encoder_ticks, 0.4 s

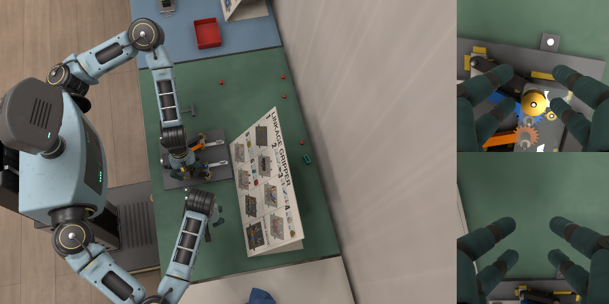R joints 75 56 -81 121 -100 92 65, 404 -191 110, 0 -2 -100, -100 1 0, 30, tips 18 -23 131, 19 23 131, -19 23 131, -19 -23 131. L joints 109 18 -125 117 -87 46 -79, 360 3 65, 3 -18 -98, -99 -15 0, 35, tips 19 25 131, 19 -26 131, -19 -26 131, -19 25 131. Torso joints 704. Base. Camera 444 -463 1371, 5 36 -93, 98 -18 -2
2899,2682,1125,3421,909,3097,2787,30,18,-23,131,19,23,131,-19,23,131,-19,-23,131,3292,2258,628,3377,1054,2575,1150,35,19,25,131,19,-26,131,-19,-26,131,-19,25,131,704,0,0,2048

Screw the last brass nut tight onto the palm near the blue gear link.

2899,2683,1125,3421,909,3097,2787,30,18,-23,131,19,23,132,-19,23,132,-19,-23,131,3304,2250,618,3384,1033,2566,1282,35,19,25,131,19,-26,131,-19,-26,131,-19,26,131,704,0,0,2048
